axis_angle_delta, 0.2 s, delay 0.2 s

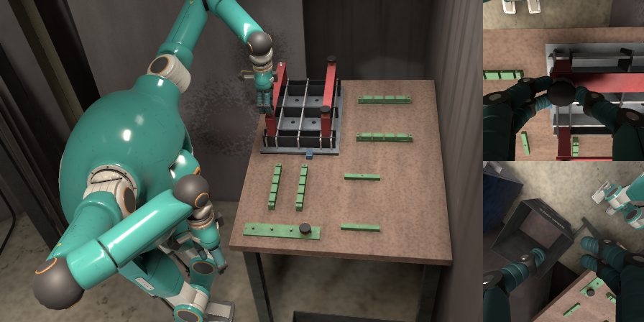R 310 -322 259, 0 0 -100, -68 73 0, 39, tips 0 -29 146, 12 27 147, -12 27 147. L 328 334 176, 1 0 -100, 6 100 0, 23, tips 0 20 145, 12 -20 146, -12 -20 146. Base. Camera 652 -992 1267, -23 68 -69, 97 18 -14

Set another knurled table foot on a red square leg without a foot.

right position: 0.0 0.0 0.0; gripper: 3.9; thumb: 0.0 0.0 0.0; index: 0.0 0.0 0.0; middle: 0.0 0.0 0.0
left position: 0.1 0.0 0.0; rotation: 0.01 0.00 -1.00 51.6; gripper: 0.8; thumb: 0.0 -3.1 -1.6; index: 0.0 2.7 -1.2; middle: 0.0 2.8 -1.3
base: 0.0 0.0 0.0
